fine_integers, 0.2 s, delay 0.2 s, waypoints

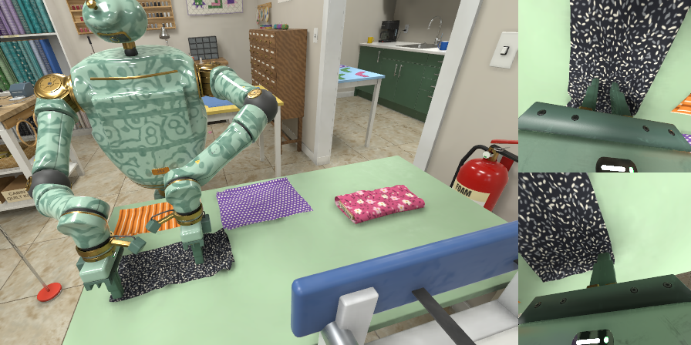R 584 -82 814, 10 -1 -100, 100 -1 10, 0. L 529 107 815, 7 0 -100, -100 0 -7, 22. Base. Camera 1028 171 1338, -84 19 -51, 25 97 -5
58373,-8235,81432,21837,21543,997,0,52939,10749,81491,-21812,21837,-771,2180,0,0,0

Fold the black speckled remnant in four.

58742,-8586,81295,21784,21480,1123,0,52911,10759,81223,-21778,21774,-861,2194,31,-1,-1
